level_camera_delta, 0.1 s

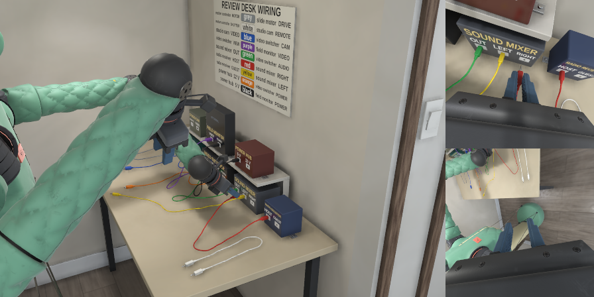R -129 345 811, -15 85 50, 51 50 -70, 30. L 36 792 1437, 60 71 36, 51 0 -86, 11. Base. Camera 890, -1 39 92, 100 1 0

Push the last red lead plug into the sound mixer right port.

R502499500 L521532504501507498494
